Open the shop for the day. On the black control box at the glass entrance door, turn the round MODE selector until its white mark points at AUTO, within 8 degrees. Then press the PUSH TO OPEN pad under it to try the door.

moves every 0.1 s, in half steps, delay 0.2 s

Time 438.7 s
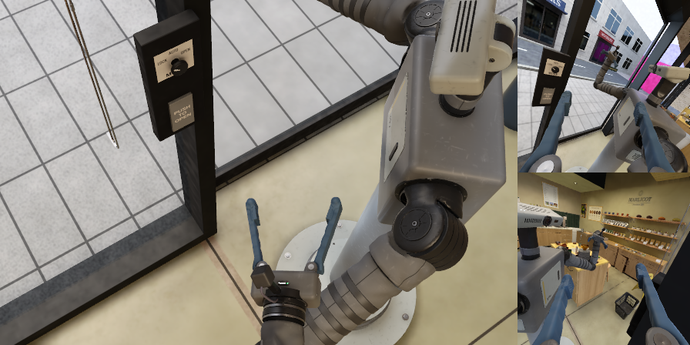C563 R540706471480512403407467515124e551782531 L526722349511507599596472491124e527799301

hold
R502502499 L492504509501498496500
R501504498 L480510525501496489500
R505510494 L459520550499492477500
R506518492 L437530575500488466500
R509524487 L423538592500486458500e498542555
R510530485 L417542600501484454460e498544563
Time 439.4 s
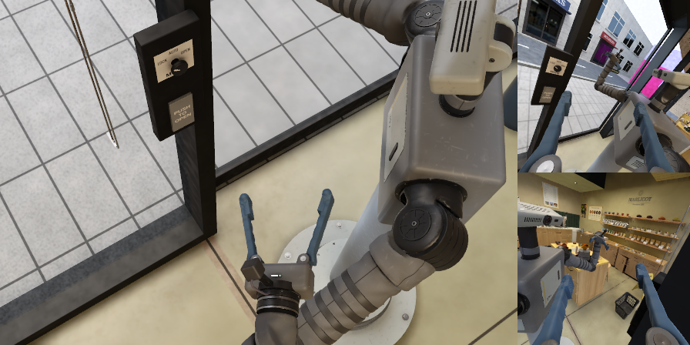C563 R540707470480512403407467515124e551782531 L522724354509506599593464494124e527801303

R511536482 L418542602501482454460e497540566
R513540480 L418542604501482454460e499536565
R515542479 L419540606501482454477e499532565
R516544476 L419540608500482452500e497528568
R516544476 L421540607500482452500e495524568
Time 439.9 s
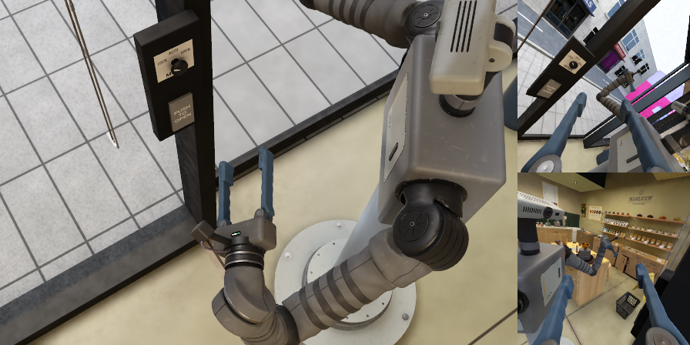C563 R543715466480512403407467515124e553791528 L503733378498504600574433504062e527811318

R516544476 L424540608500482452500e496520570
R515542479 L424538608501482454500e494516573
R513538480 L424538610501480454500e493512575
R511534482 L429534607500482456500e493508575
R510530485 L437532598500484458500
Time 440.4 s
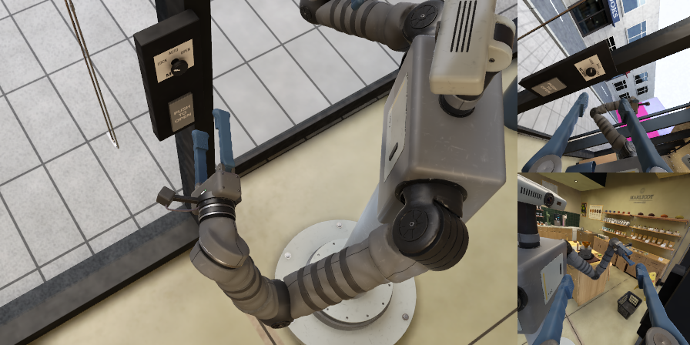C563 R546723462480511403407467515124e555798524 L488741398489506599549414510062e526814330

R509524489 L451524581500486466500
R508518491 L463518563501488475500
R505510494 L475512541499492484500
hold
hold
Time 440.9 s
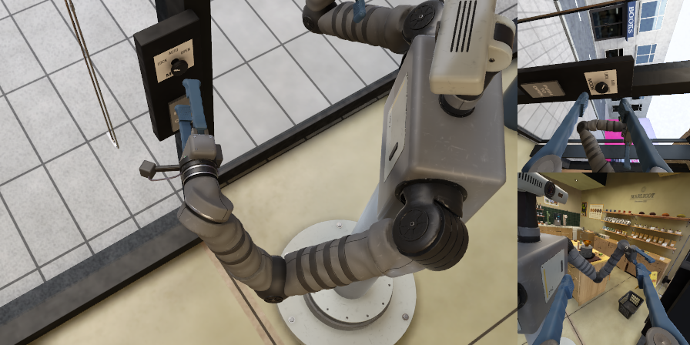C563 R548729459480512403407467515124e557804521 L477746417482509598524404514062e525815344

hold
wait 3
L498502515
L495504531
L490506549
L488508558e500500542
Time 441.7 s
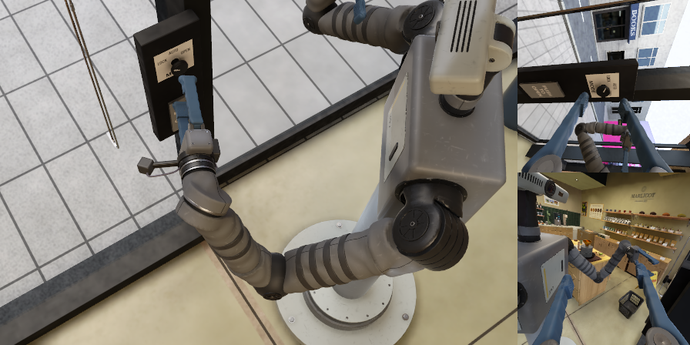C563 R548729459480512403407467515124e557805521 L476747419481510598522403515062e524815346

L485508563
L488508564
L489506553
L491504540500500500460
L495502525500500500460
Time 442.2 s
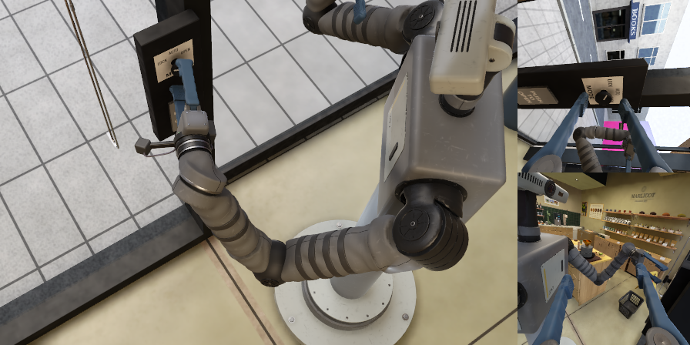C563 R548729459480512403407467515124e557805521 L473749431481510598522403515062e524815353

L498502513500498500460
hold
L500500500500500500460
L500500500500500500490
L500500500500500500490
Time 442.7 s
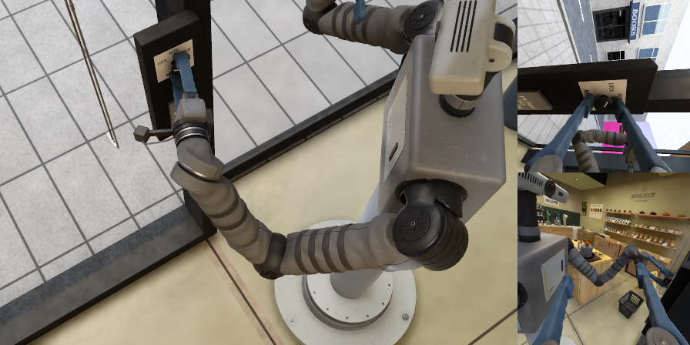C563 R548729459480512403407467515124e557805521 L472749436480511597522403515035e524814357

L500500500502500499490
hold
hold
hold
L500500500500500500500
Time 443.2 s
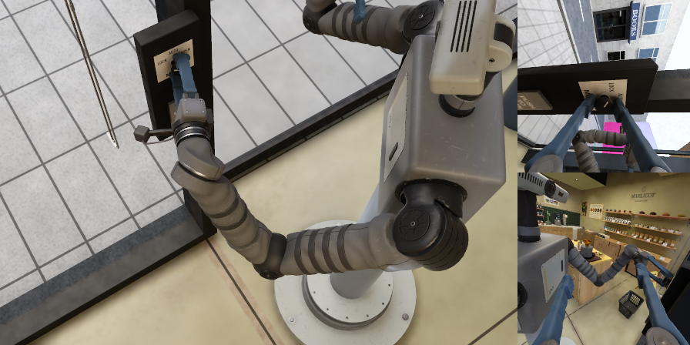C563 R548729459480512403407467515124e558805521 L472749436481511598522403515035e524814356

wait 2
L500500500495500510500
L500500500489500518500
L499500498482500530500
L499500498477500536500
L499500498475500541500e475472466
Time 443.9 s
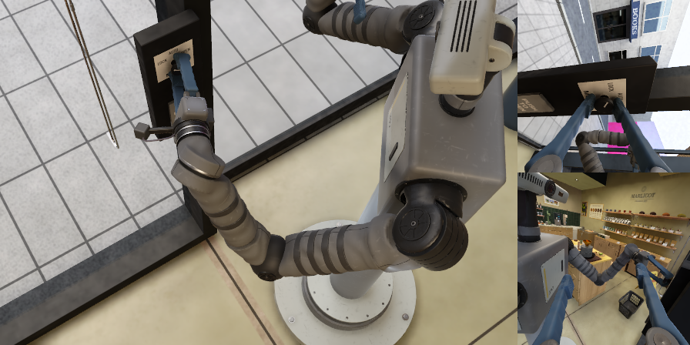C563 R548729459480512403407467515124e558805521 L472749436480513597527406519034e523813355

L499500498473500542500
L499500498473500542500
L499500496475502541500
L501500496475502541500
L501498496475502541500
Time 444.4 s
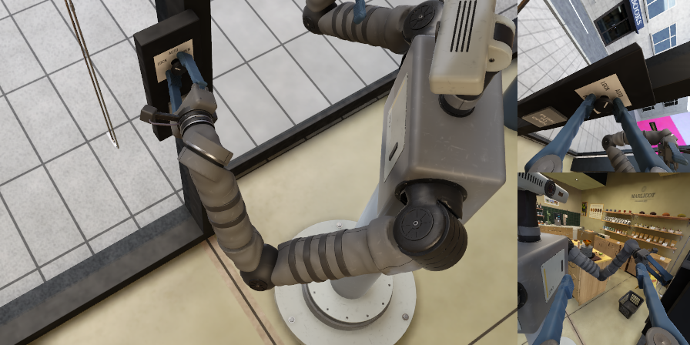C563 R548729459480512403407467515124e557805521 L472750437474525593552422536033e518807348

L501498496473500542500
L501498496473500542490
L501498496473500542500e476450447
L501498496472502540500
L501498496477502534500
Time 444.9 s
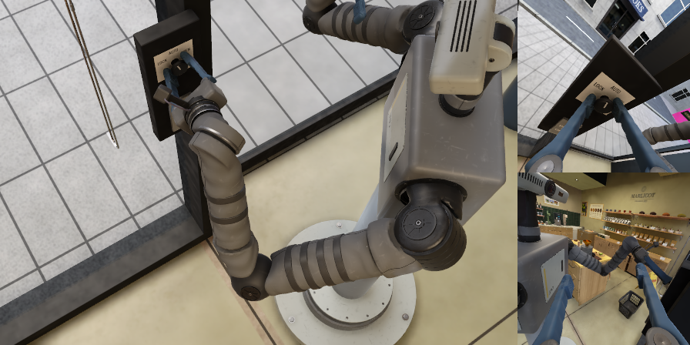C563 R548729459480512403407467515124e557805521 L472750437465534587572450548033e513800340

L503498495481502529500
L503498495489500518500
hold
hold
hold
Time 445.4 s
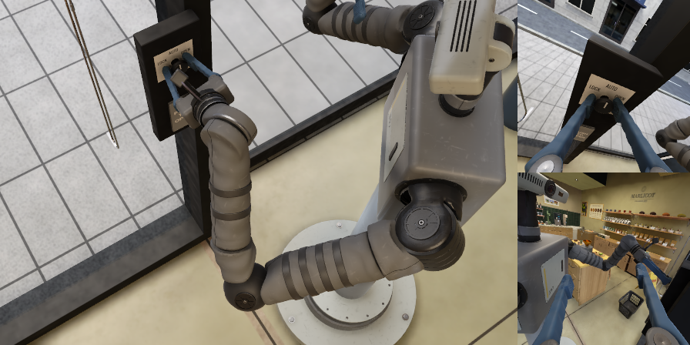C563 R548729459480512403407467515124e558805521 L471750436458538582580473553032e510792333

hold
hold
L500500500
hold
hold
hold
L501500498500500500524
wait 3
L500500500
hold
L505504494
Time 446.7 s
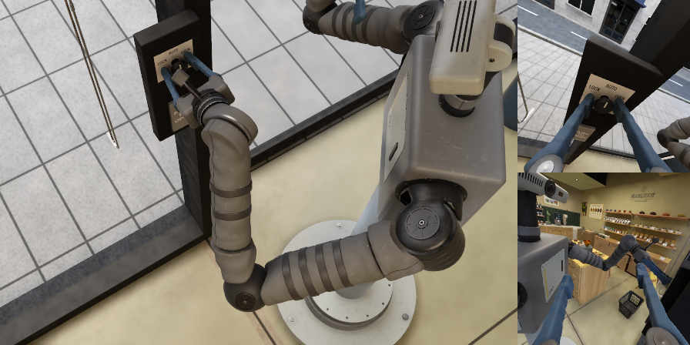C563 R548729459480512403407467515124e558805521 L471750436457538582580474554056e510792332

L516510476502502499500
L526530461504504501500
L531562457513512500500
L528596467517518501500
L521616479523522501500e613638473
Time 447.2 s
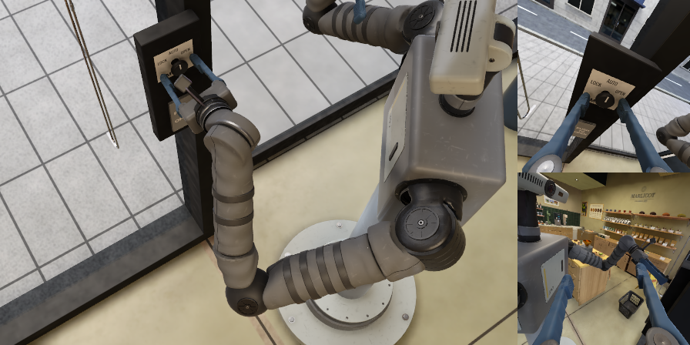C563 R548729459480512403407467515124e558805521 L474753432458536583581473552057e514798327

L512624492523522501460e619630487
L505626503523520501460
L499626511523520501460
L494624521524520503460
L489614526523520501475e569554528
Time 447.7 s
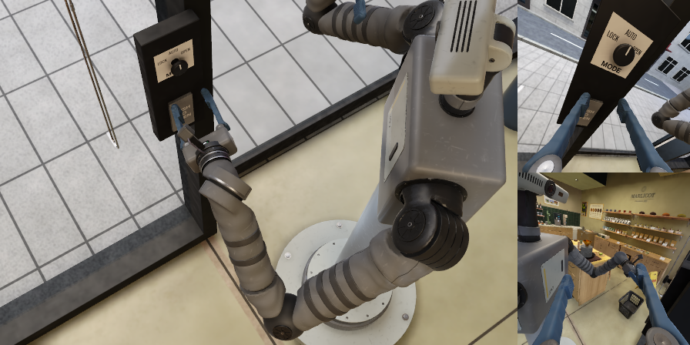C563 R548729459480512403407467515124e558805521 L478777429472522593588467534038e538823324

L484592532520516503500e542536536
L485562527513512502500e520520534
L489532520
hold
L499502502
